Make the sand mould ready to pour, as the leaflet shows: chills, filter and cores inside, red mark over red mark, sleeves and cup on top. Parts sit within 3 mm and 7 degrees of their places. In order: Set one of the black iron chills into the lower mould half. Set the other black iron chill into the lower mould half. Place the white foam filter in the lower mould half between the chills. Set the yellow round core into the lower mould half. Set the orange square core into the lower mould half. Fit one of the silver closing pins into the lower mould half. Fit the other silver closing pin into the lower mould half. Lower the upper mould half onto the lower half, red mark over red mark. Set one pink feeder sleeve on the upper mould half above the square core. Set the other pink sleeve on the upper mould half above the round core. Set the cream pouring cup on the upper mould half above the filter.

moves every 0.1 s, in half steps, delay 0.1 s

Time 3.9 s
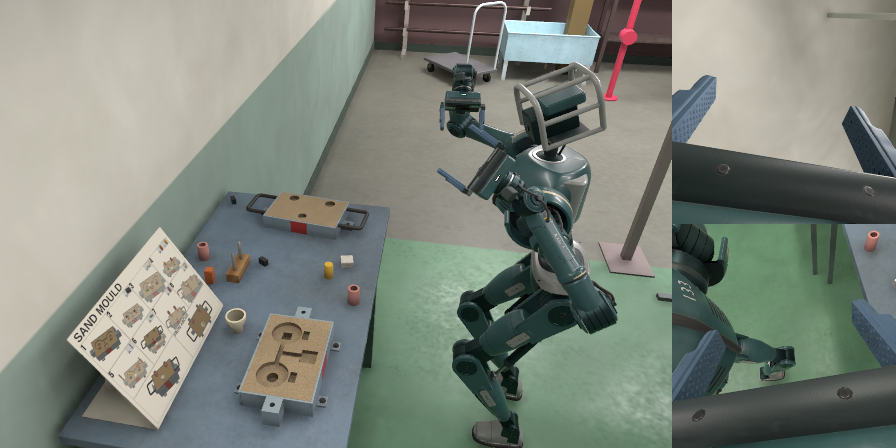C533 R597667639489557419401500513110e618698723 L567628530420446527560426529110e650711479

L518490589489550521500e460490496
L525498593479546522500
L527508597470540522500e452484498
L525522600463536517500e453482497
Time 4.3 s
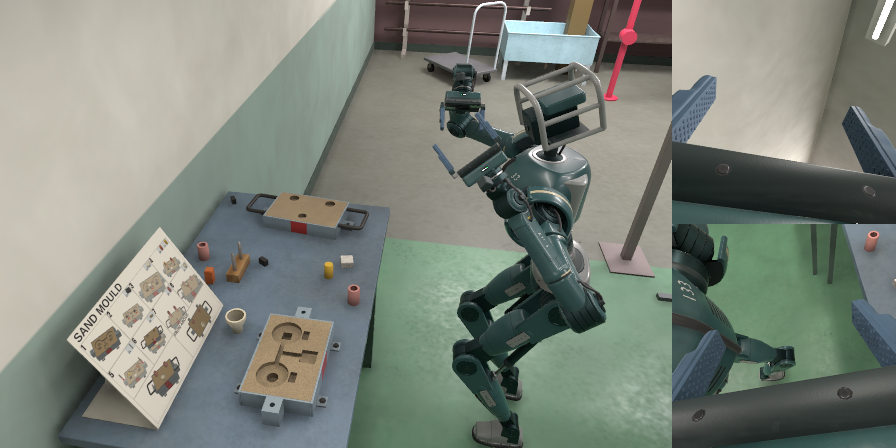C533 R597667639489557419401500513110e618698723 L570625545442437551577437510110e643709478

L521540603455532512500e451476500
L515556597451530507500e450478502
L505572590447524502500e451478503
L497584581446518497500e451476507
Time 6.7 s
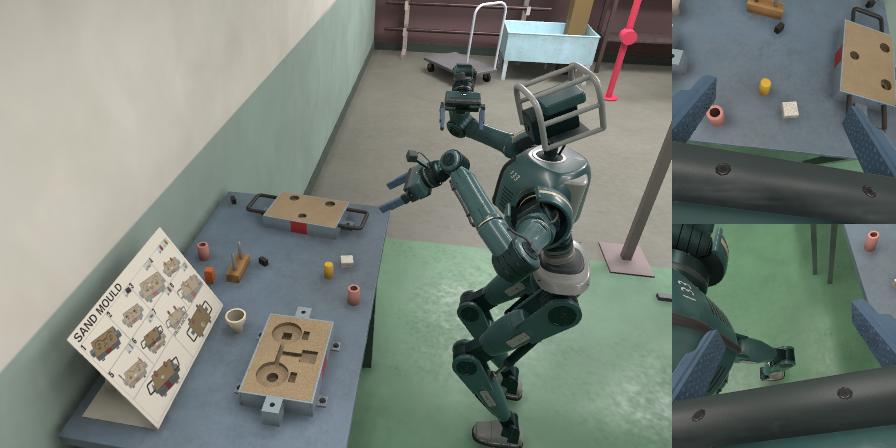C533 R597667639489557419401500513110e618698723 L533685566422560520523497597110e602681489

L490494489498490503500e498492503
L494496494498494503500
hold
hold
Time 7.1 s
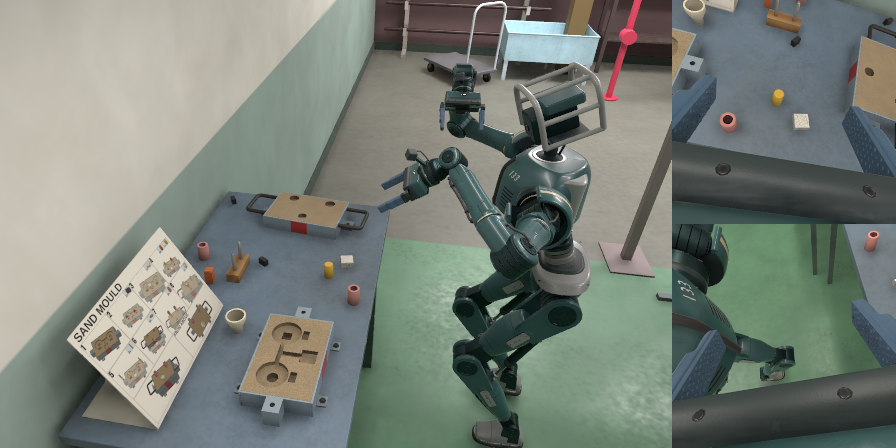C533 R597667639489557419401500513110e618698723 L531684563419557513516500599110e601679490

hold
B504501505
B510503515
L498502499 B518506527
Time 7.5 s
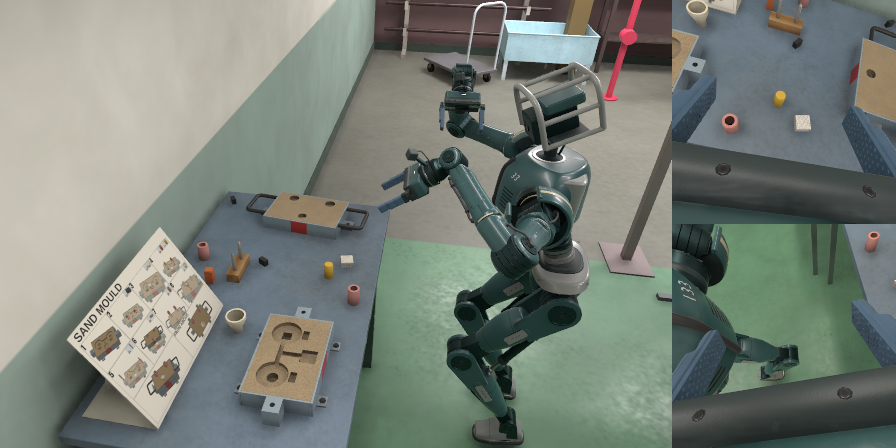C533 R597667639489557419401500513110e617698723 L531684563419557512515500599110e601679490

B525508537
B532511547
B537513555
B542515563
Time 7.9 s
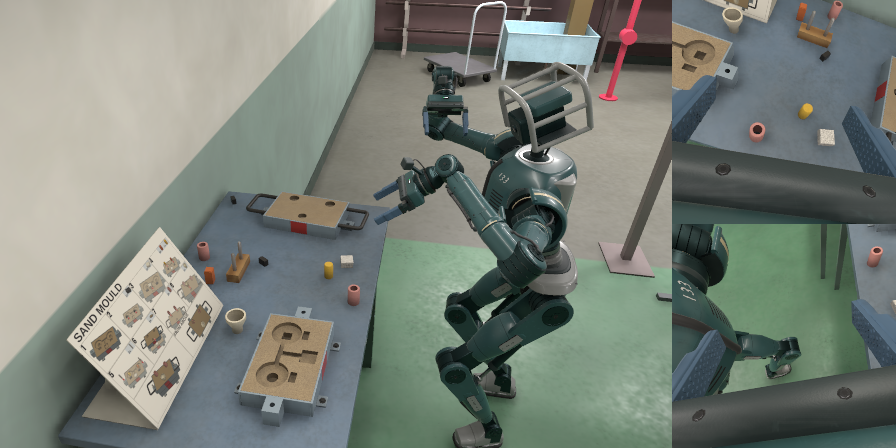C533 R581667629499557418400500501110e595698717 L525684545418557502503500600110e603679483

B546517570
B550519576
B553520580
B554520582
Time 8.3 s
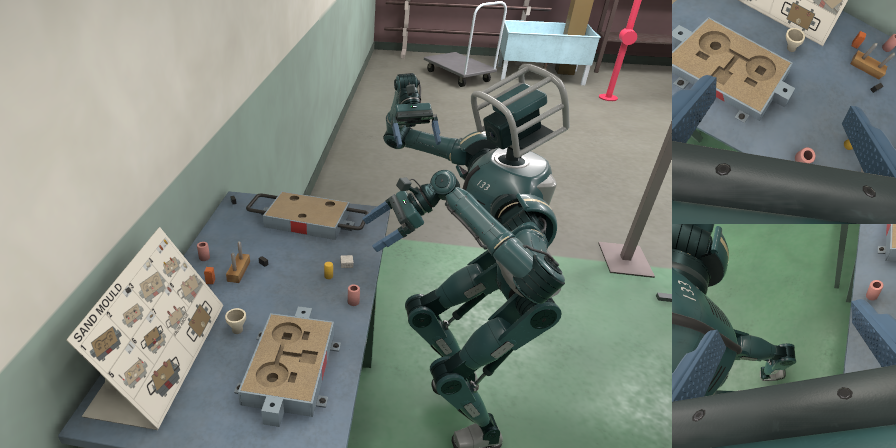C533 R557667608516557420402500480110e555698698 L520684515419557485482500598110e609680470

B554521582
B553521581
L501500498 B552520579
B550518576
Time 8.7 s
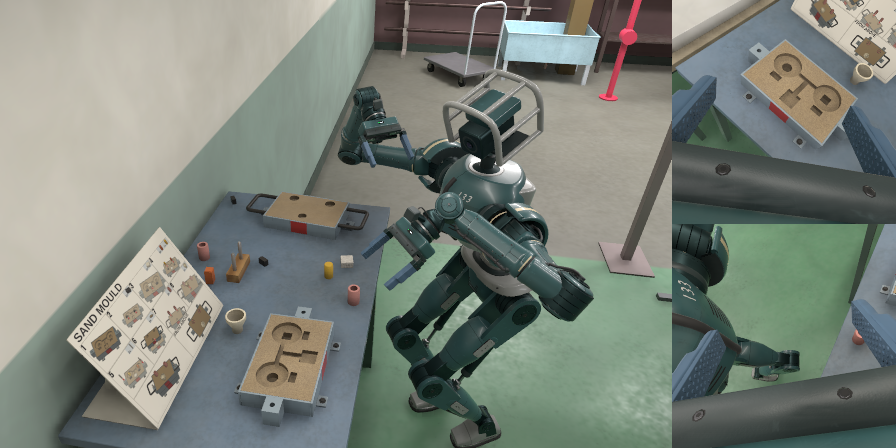C533 R536667578535557426410500457110e513698665 L522684479425557467459500591110e619680457

B546517570
B542515563
B537513556
B531511546
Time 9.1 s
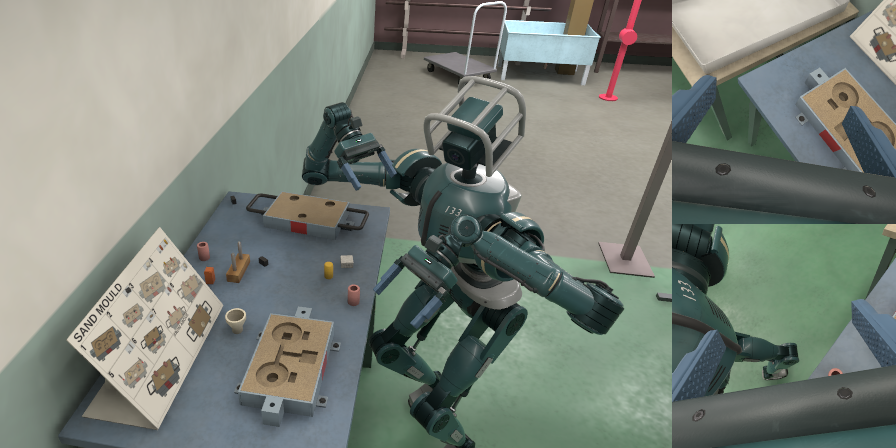C533 R524667550549557434420500440110e483698629 L530684450433557453442500581110e631680448

B524508537
B517506526
B510503516
hold
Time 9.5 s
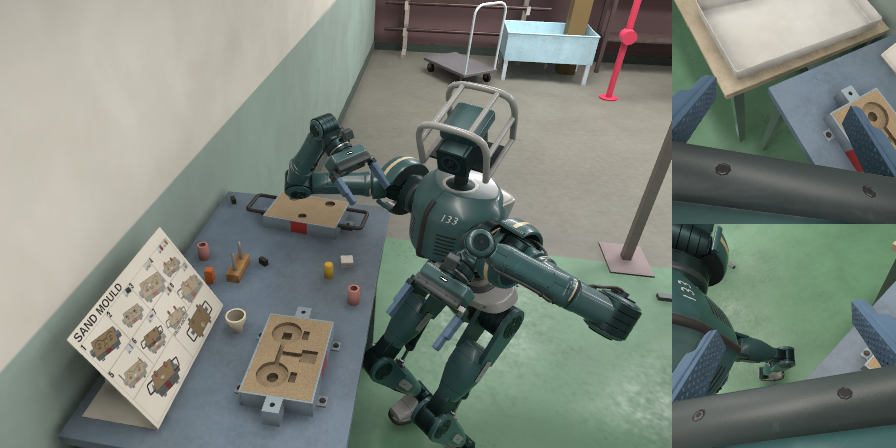C533 R521667536555557440426500432110e470698607 L537684436438557446434500575110e637680444

hold
hold
hold
hold
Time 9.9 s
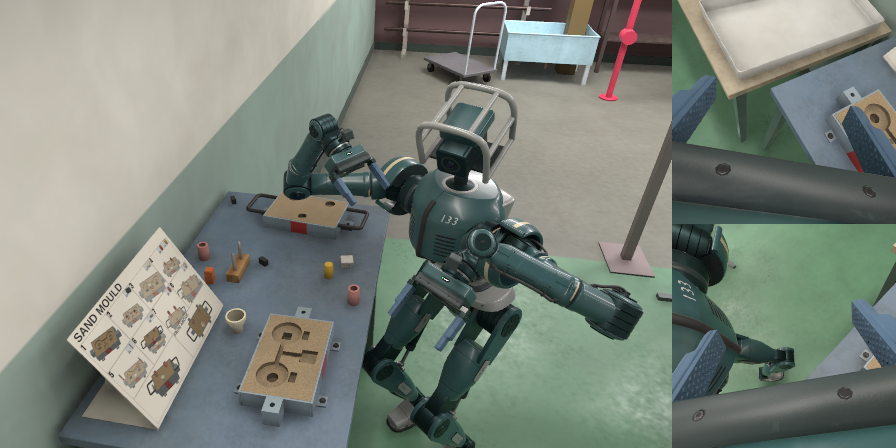C533 R521667536556557440426500432110e469698605 L537684436438557446434500575110e638680444

R498500499
R488500500500504500500
R468504499499510497500
R441508501499518494500e500512549
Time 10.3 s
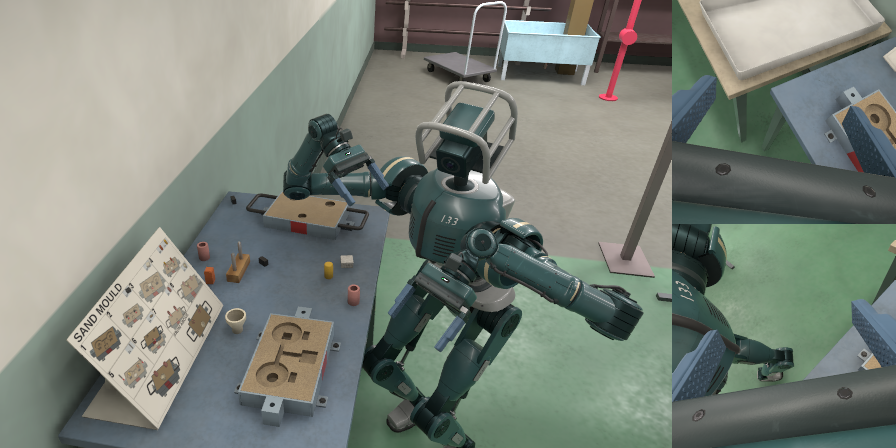C533 R519667535555557439425500434110e469698605 L537684436438557446434500575110e638680444

R415512504497526493500e503514568
R395516510496534495500e508516582
R375524519498540496500e514518591
R364530533498544496500e523516604
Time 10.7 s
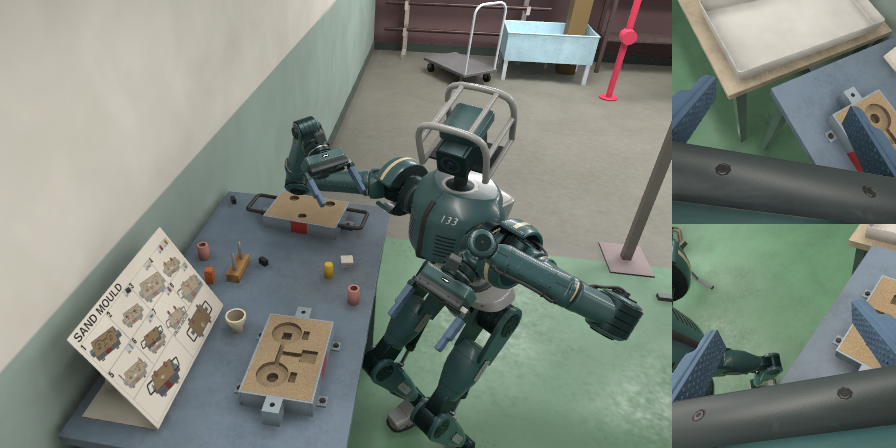C533 R503670536546554429415502447110e470701618 L537684436438557446434500575110e638680444

R360536547499544497500e532510607
R364536559502544501500e538502601
R376534567504542505500e540496588
R396536570507538504500e540498576
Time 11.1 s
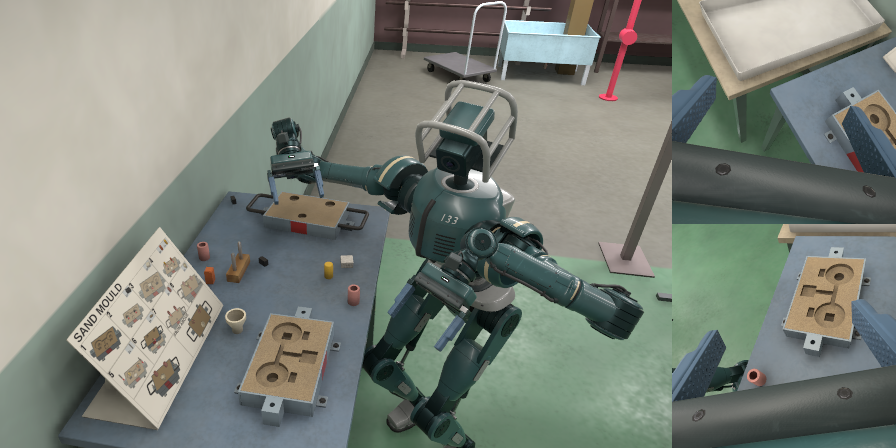C533 R474677546522553418403503476110e476703639 L537684436438557446434500575110e638679444

R416528563505532503500e536494560
R437520553504524505500e530492547
R462512535502516504500
R483506516502508501500
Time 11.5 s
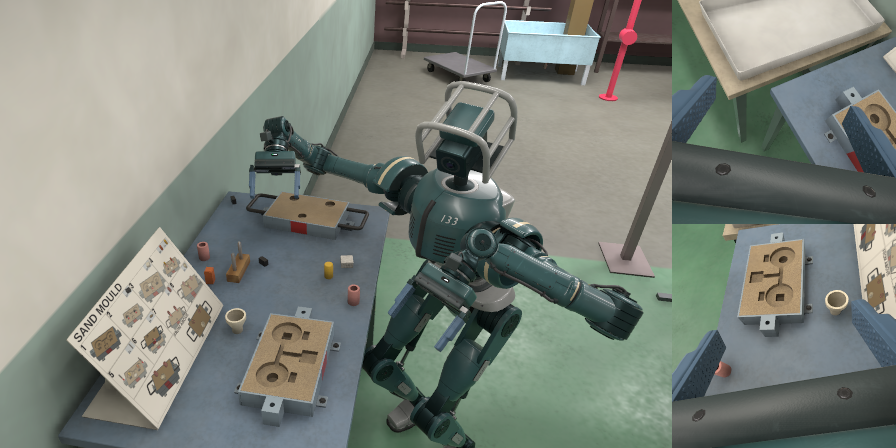C533 R455684560500557418400500501110e483702653 L537684436438557446434500575110e638679444

hold
hold
R492508514503510499500
R481518531503522499460
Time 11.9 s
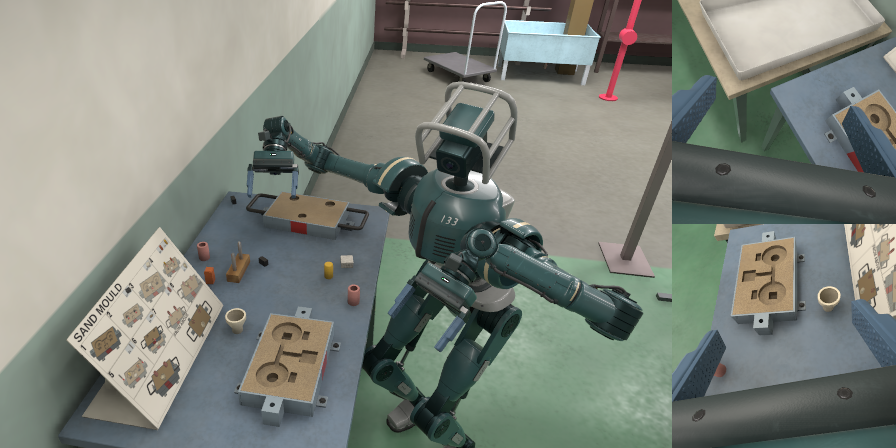C533 R454684561497557418400500503110e485702655 L537684436438557446434500575110e638680444

R473526544503532499460
R468530548503536499460
R466532552503538499460
R465532553503538499460
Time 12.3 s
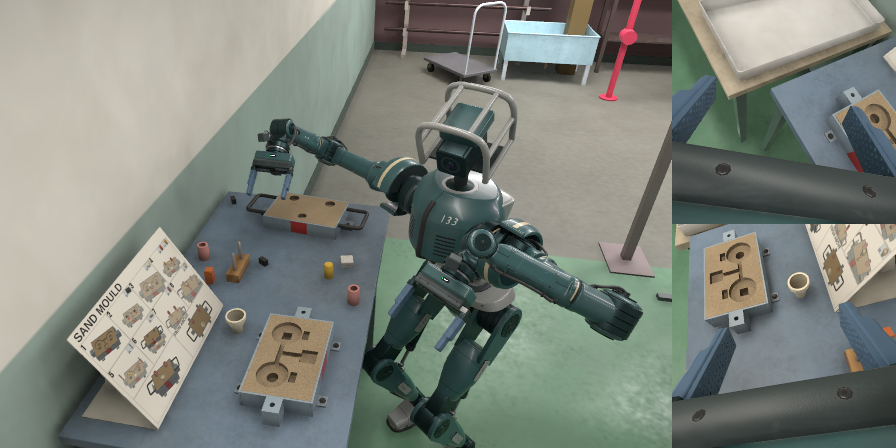C533 R448690571479559422404500526086e493699664 L537684436438557446434500575110e638680444

R466532554503538499460
R466532554504538498460
R466532554504540498463
R466532554503540499500
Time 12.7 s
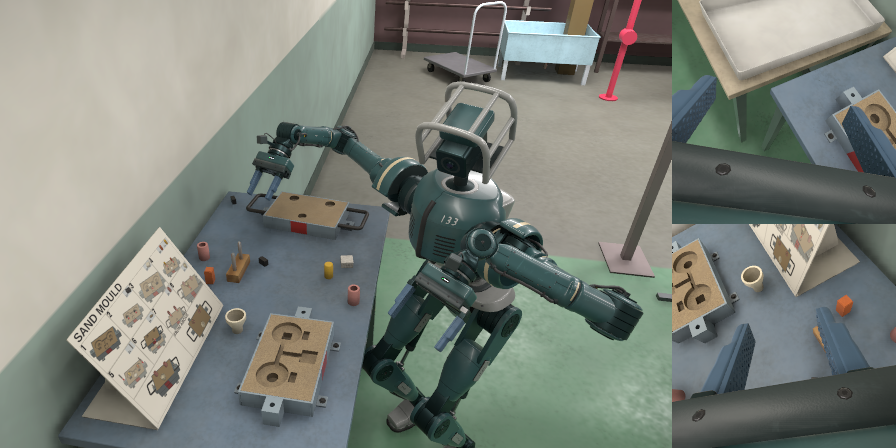C533 R441695581461561431413500549054e505692673 L537684436438557446434500575110e638680444

R468534555501538498500
R467532557502538497500
R467532557502540497500
R469532558502540497500
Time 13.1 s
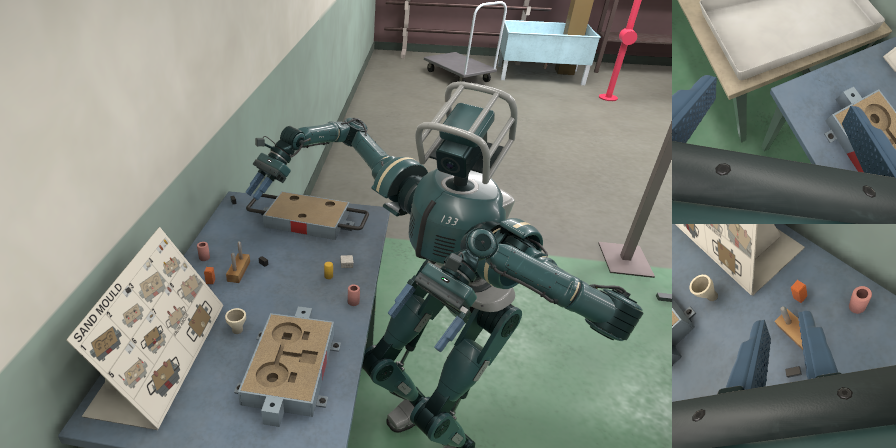C533 R435702593444562445430500571026e514687677 L537684436438557446434500575110e638680444

R471532558502538497500
R469532558504538498500
R469534558502540497500e503492499
R470532559501540498500e500500500
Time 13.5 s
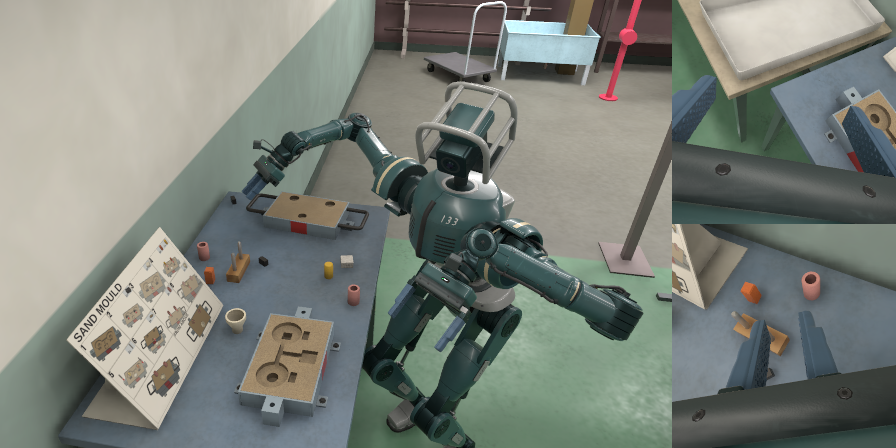C533 R427710606432565466455500589026e517682678 L537684436438557446434500575110e638680444

R470532559501538498500e497498498
R471530558502538497500e490500496
R473532559500540496500
R474532557499540497500
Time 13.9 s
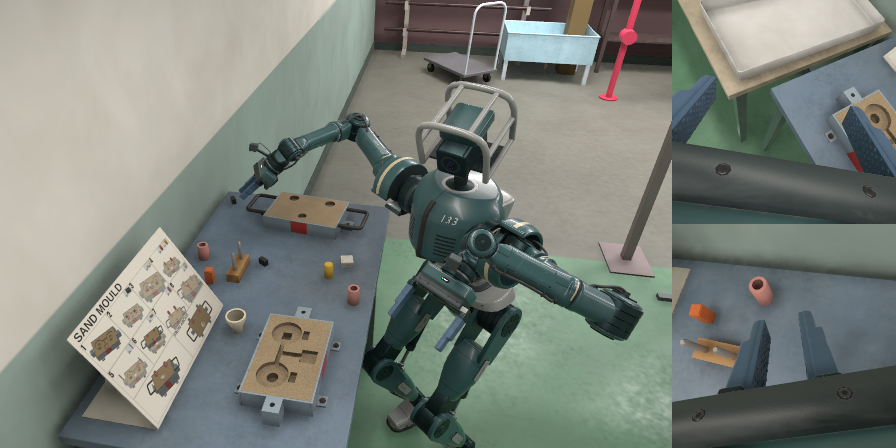C533 R422716617426566484478500598026e517682678 L537684436438557446434500575110e638679444

R473532559501540498500
R473532559500538496500
R475534560500538496500
R476532558500538496500
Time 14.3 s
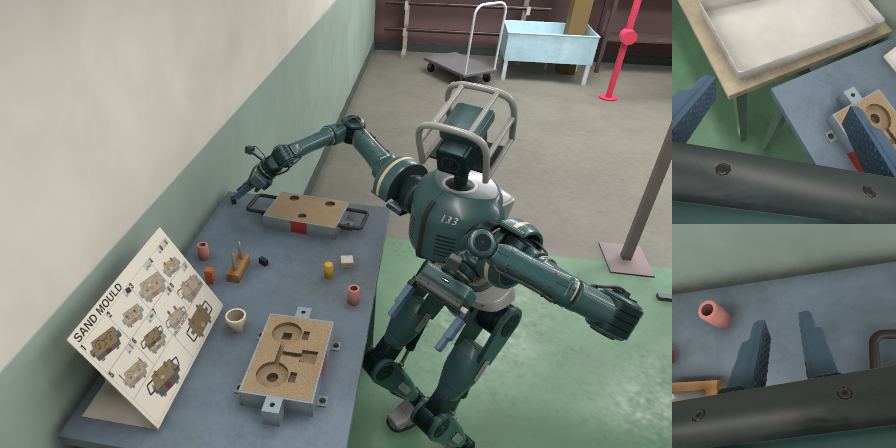C533 R416722630426568505507500600026e513684677 L537684436438557446434500575110e638679444

R477532556499538497500
R475530555499540497500
R476532558499540497500
R477532556499538497500
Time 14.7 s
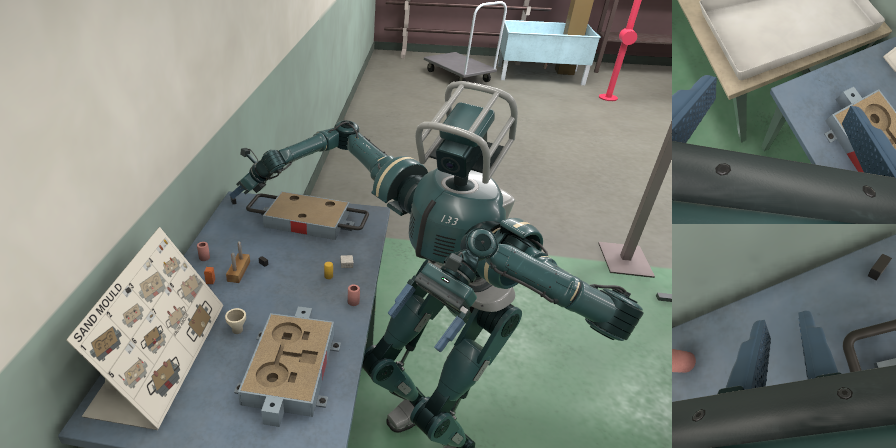C533 R411729642432569525534500594026e508688674 L537684436438557446434500575110e638679444

R479532557499538497500
R480532556499538497500
R478532555499538497500
R478532555498538496500
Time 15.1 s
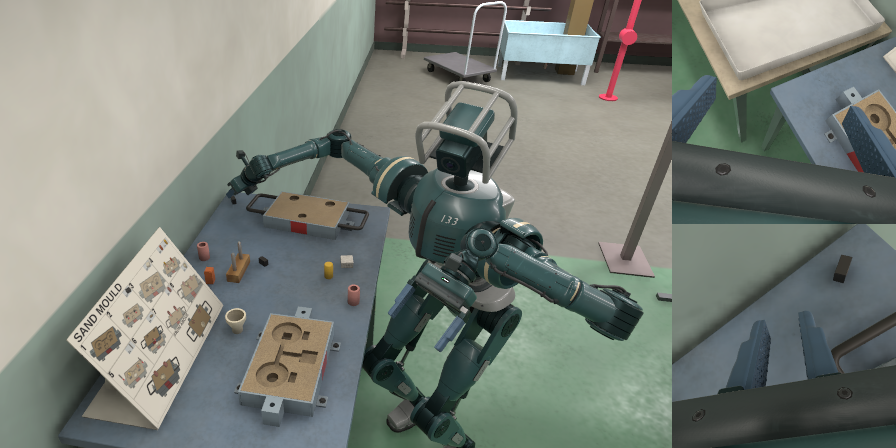C533 R406737655445571543562500579026e501694671 L537684436438557446434500575110e638679444

R478530555497538498500
R478530555498538499500
R481528549498536499500
R484526542498530499500
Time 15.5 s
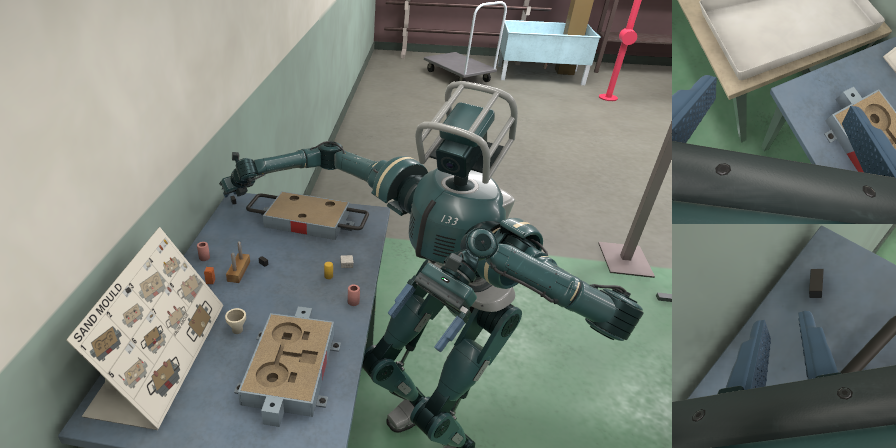C533 R402743667460573556581500559026e494703665 L537684436438557446434500575110e638679444

R486520534498524499500
R490514524500518500500
R494508513500510500500
R499502506500504500500
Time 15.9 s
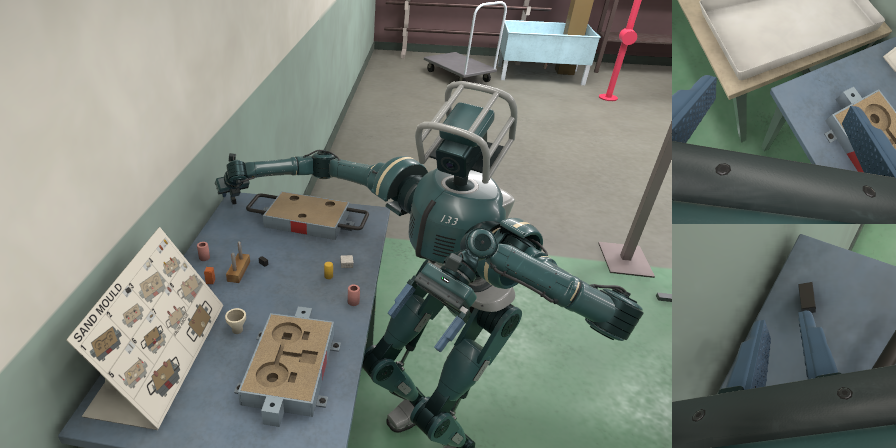C533 R399747673470574561590500545026e489709659 L537684436438557446434500575110e638679444

hold
R500500500
R501500503
R508502517502502501500
R516504536502506501500
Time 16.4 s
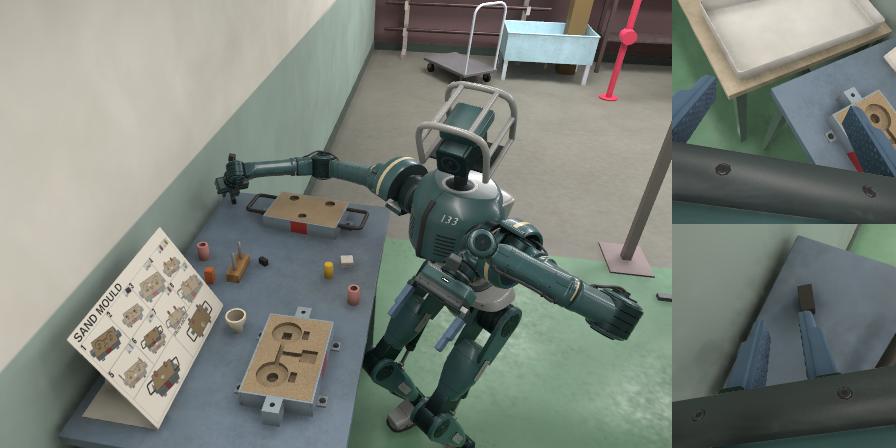C533 R399747674470574561590500544026e488709658 L537684436438557446434500575110e638679444

R513516543500508500500
R506528539500508500500
R497538531
R491540525
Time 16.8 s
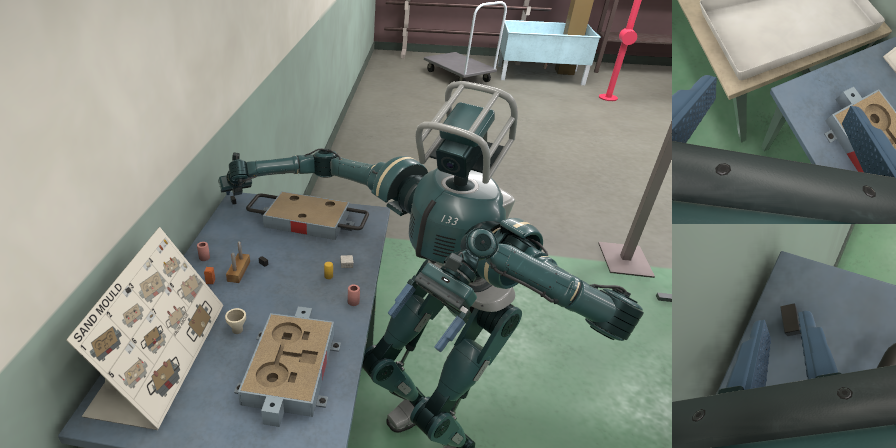C533 R401749681473573562592500540026e490709660 L537684436438557446434500575110e638679444

R493534519
R494526513
R496516507
R497508505
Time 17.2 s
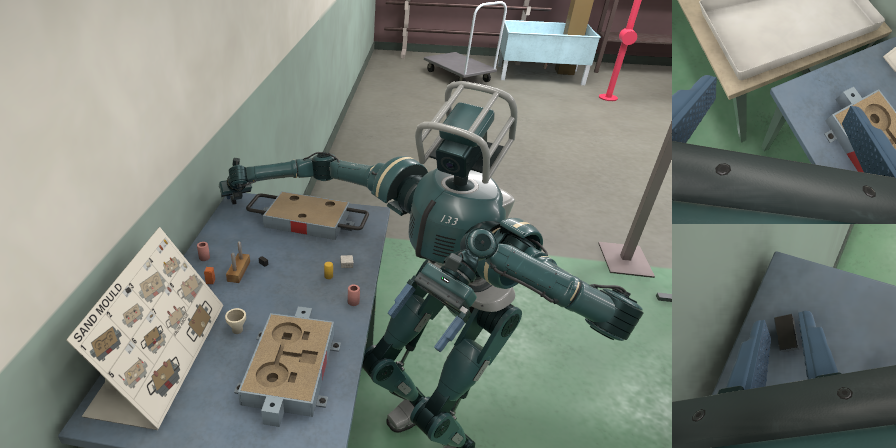C533 R400757686473573563592500539026e489711658 L537684436438557446434500575110e638679444

R499504502
hold
hold
hold
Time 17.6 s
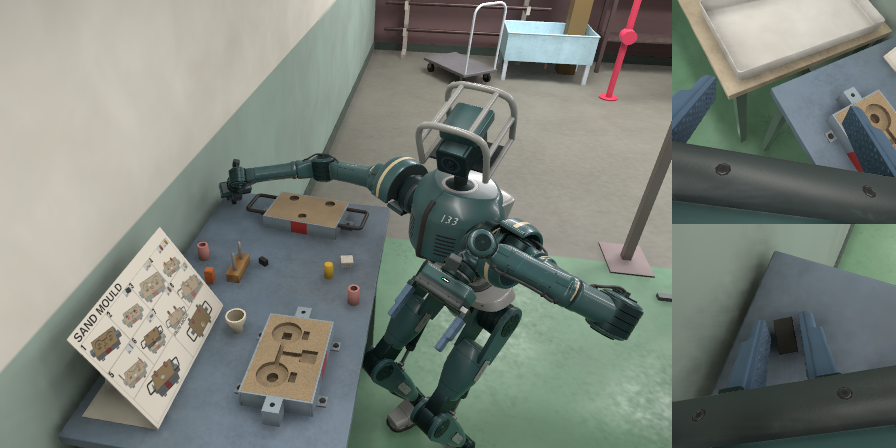C533 R400759687473573563592500539026e489712658 L537684436438557446434500575110e638679444

R500498500500500500481
R501498503
hold
hold
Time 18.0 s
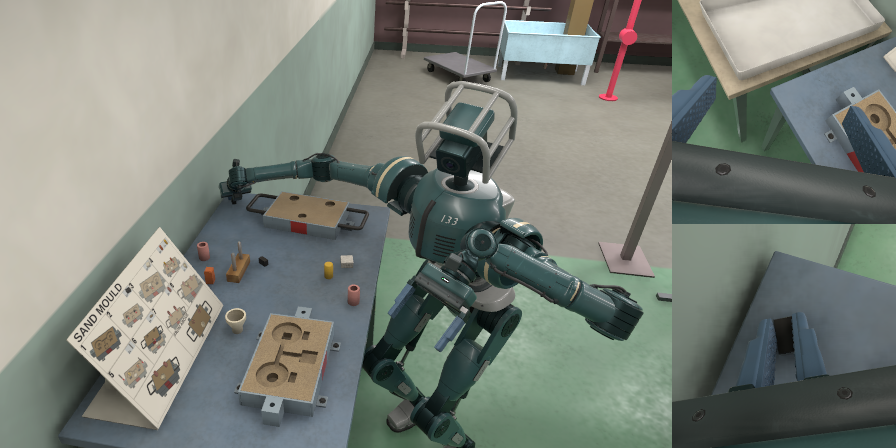C533 R400759687473573563592500539015e489712658 L537684436439557446434500575110e638679444

hold
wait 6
R501466498
R504432493500498500500
R508406476500492500500
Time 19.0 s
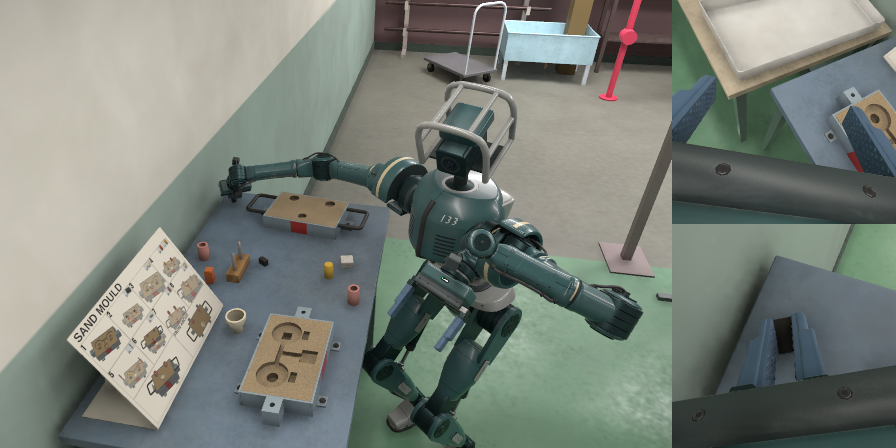C533 R400757687473573563592500539015e489711658 L537684436439557446434500575110e638679444

R513406456500486500500
R519416434500478500500
R526432417500472500500
R528448402501468498500
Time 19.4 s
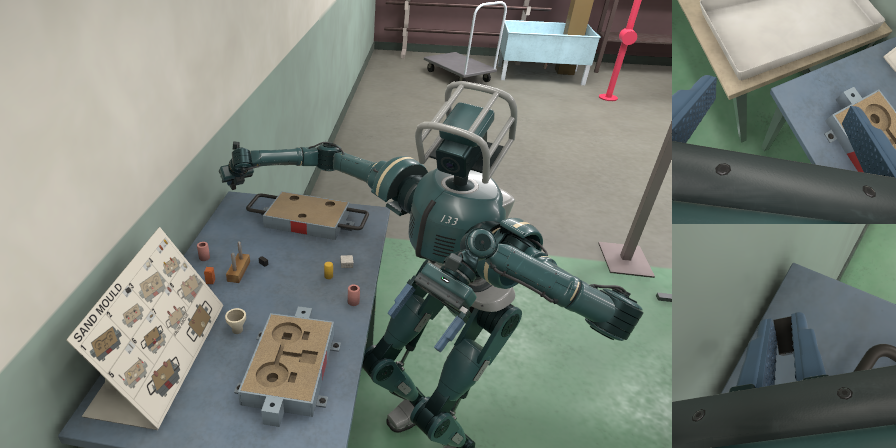C533 R403736676465573559587500550015e493704664 L537684436439557446434500575110e638679444

R530462394501466498500
R532474388500464500500
R532482388500462500500
R533490386498462499500
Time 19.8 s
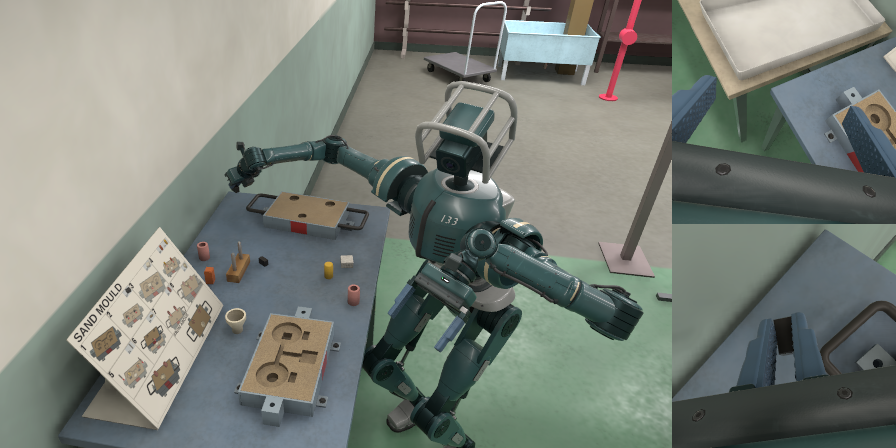C533 R409728654452572549572500570015e497699668 L537684436439557446434500575110e638679444

R534494385498462499500
R534498385500462500500
R532502383500462500500
R532504383500464500500
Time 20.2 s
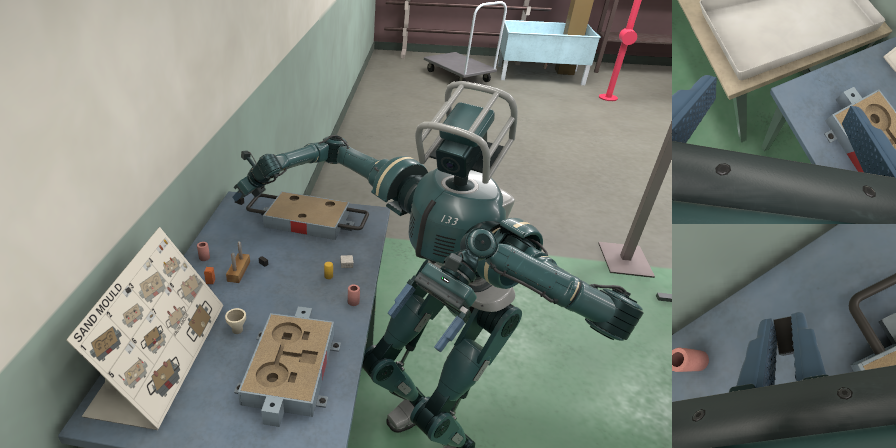C533 R416727630441573535550500587015e497699668 L537684436439557446434500575110e638679444

R534506385498464499500
R534506385498462499500
R534504385500462500500e469526467
R534504385500464500500
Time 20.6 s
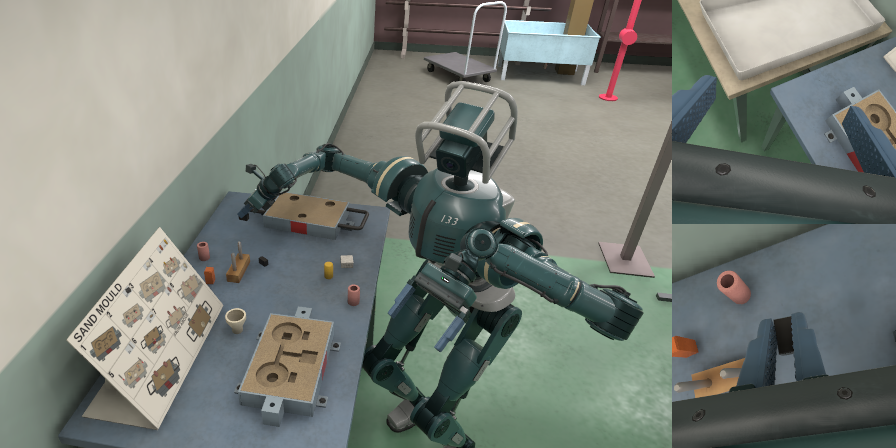C533 R423728606434573517525500597015e492704663 L537684436439557446434500575110e638679444

R536504386500464500500
R537504384500462500500
R536504386500462500500
R537504384500462500500
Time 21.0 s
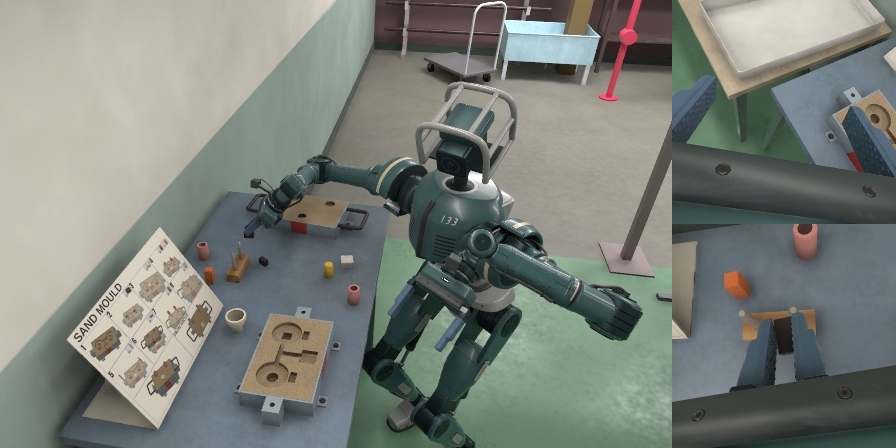C533 R430729584432573502502500600015e484711653 L537684436439557446434500575110e638680444

R538506385500464500500
R538506385500462500500
R538504385499462502500
R538504385497464501500
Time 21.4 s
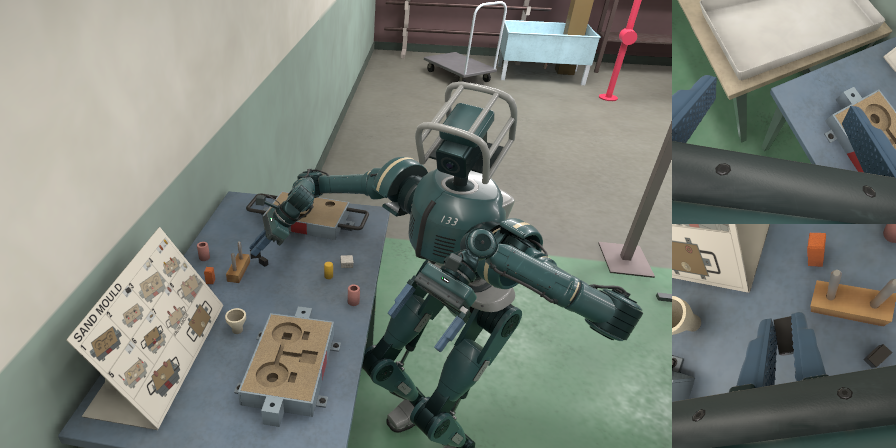C533 R438730560434573484475499597015e478717639 L537684436439557446434500575110e638680444

R540504386498464499500
R540504386500462500500
R540504386500462500500
R540504386500462500500
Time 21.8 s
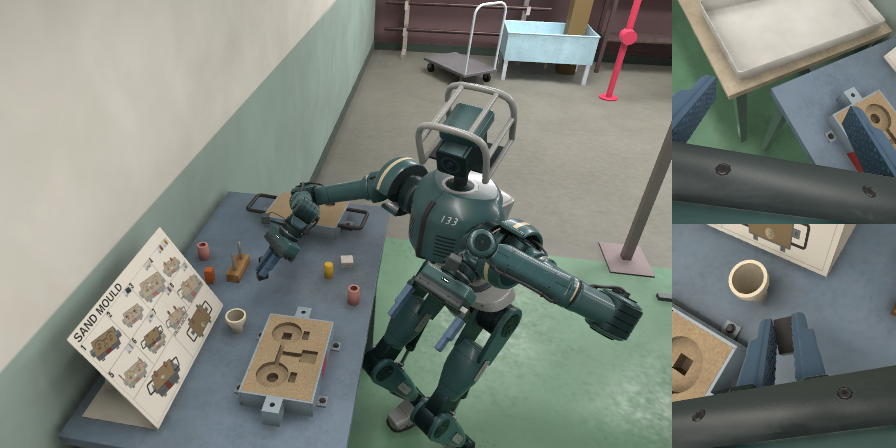C533 R447731533442573465448499585015e474721623 L537684436439557446434500575110e638680444

R541502384498462499500
R542504387497464501500
R542504387497464501500
R542504387500462500500
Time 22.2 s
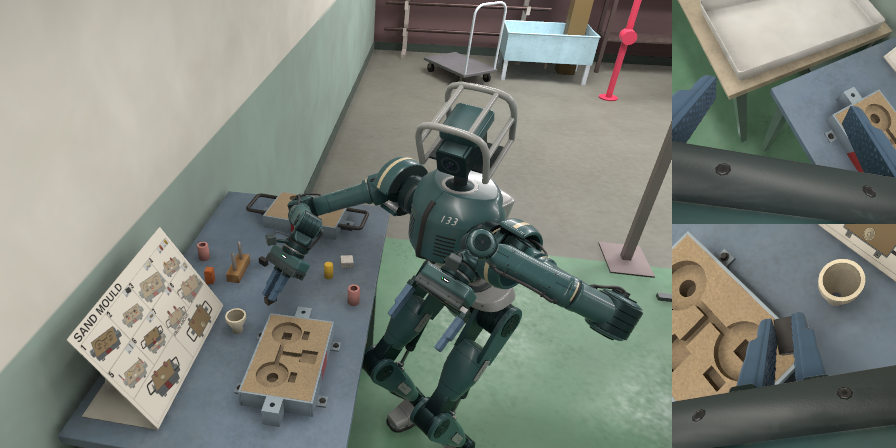C533 R454732512452573452429500571015e473723606 L537684436439557446434500575110e638680444

R541504389500462500500
R542504390500462500500
R543504388498464499500
R543502388497464501500
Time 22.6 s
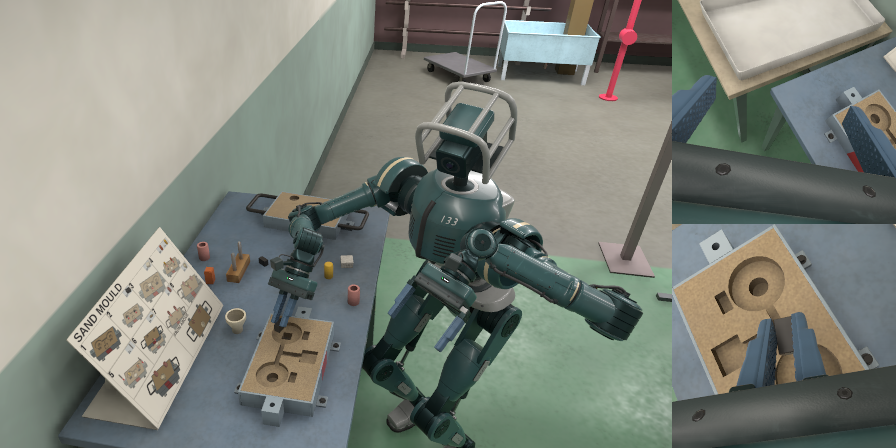C533 R463734488467574441413499549015e475722589 L537684436439557446434500575110e638680444

R541504392497464501500
R538510401500466500500
R533518417500472500500
R521528443498482499500
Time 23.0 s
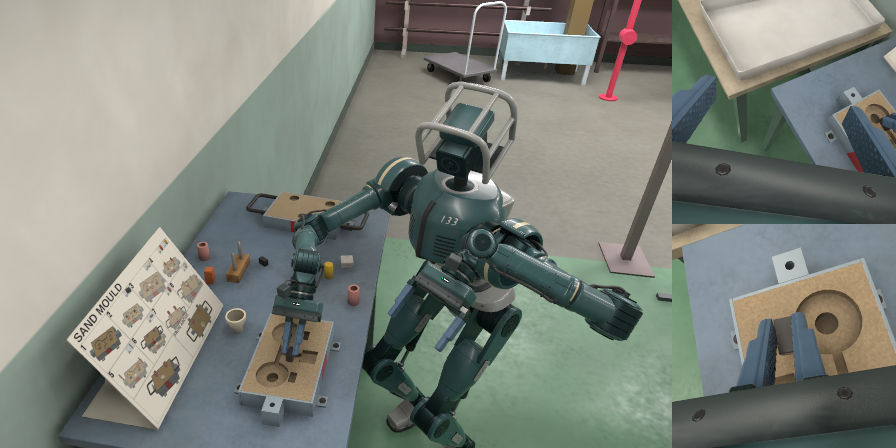C533 R473736463485574434403499522015e481719572 L537684436439557446434500575110e638680444

R509534470498490499500
R501526491
hold
hold
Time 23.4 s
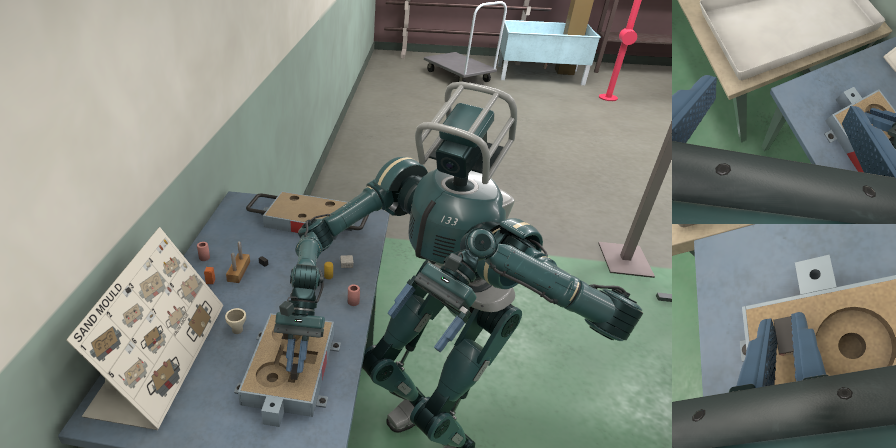C533 R475741457489573433401500516015e485720566 L537684436439557446434500575110e638680444

R500500500
R500502500
R498504503
R496506507
R495508509
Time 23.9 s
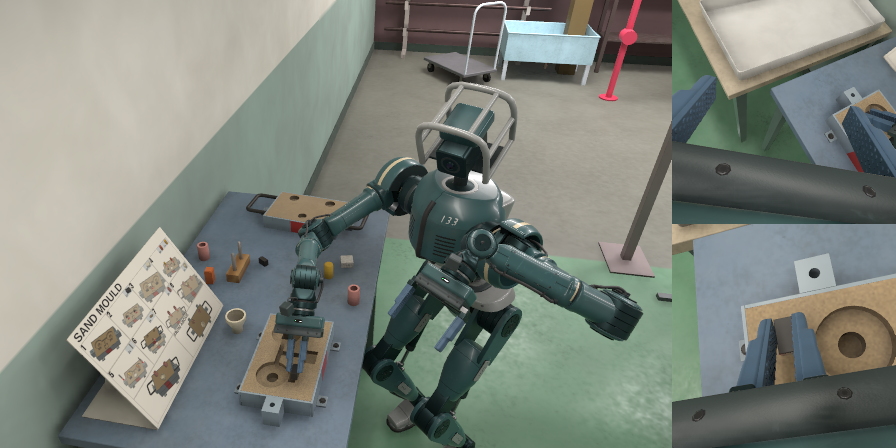C533 R475741458489573433401500516015e485720567 L537684436438557446434500575110e638680444

R496508507
R496508507500502500500
R496508507
R496508507
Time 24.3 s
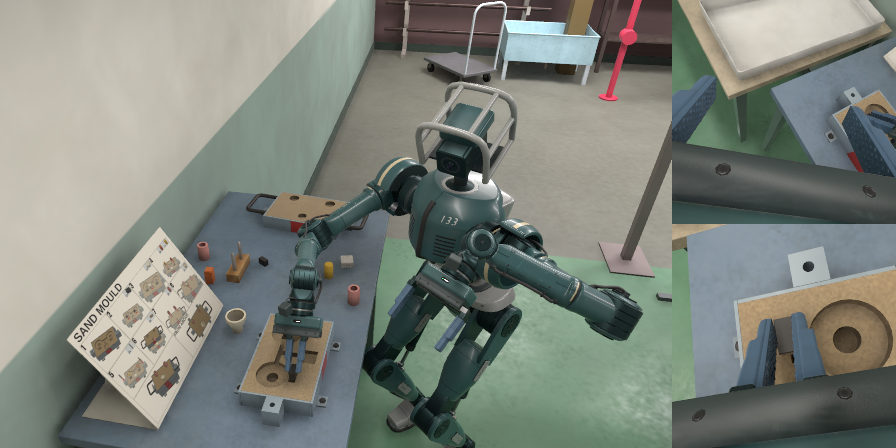C533 R474743459489573433401500517015e484721568 L537684436438557446434500575110e638680444

R496508507
R496508507
R496508507499502502500
R497510505
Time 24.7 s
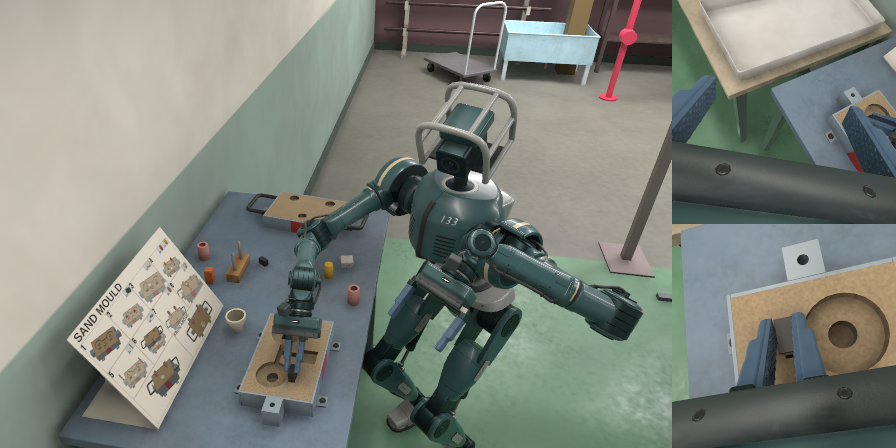C533 R473745461488573433401500517015e483722570 L537684436438557446434500575110e638680444

R499510502
R500510500
R500508500
R500510500
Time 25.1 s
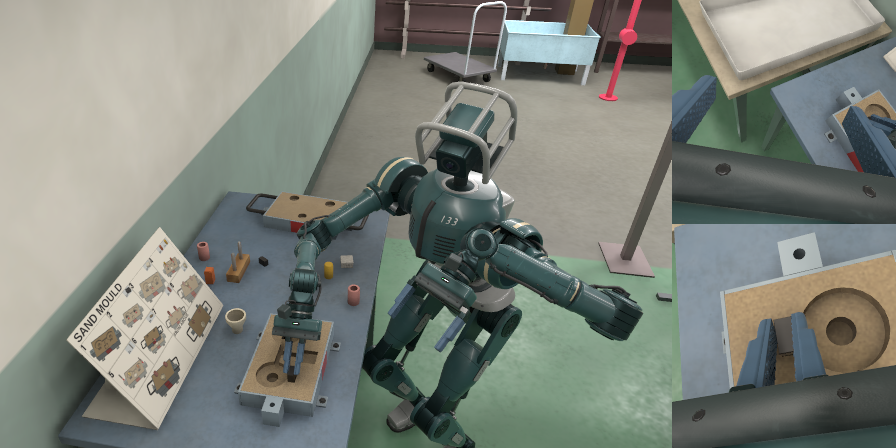C533 R473747461487573433402499518015e483724571 L537684436439557446434500575110e638680444

R498510499
R498510499
R500510500
R499510502500500500500
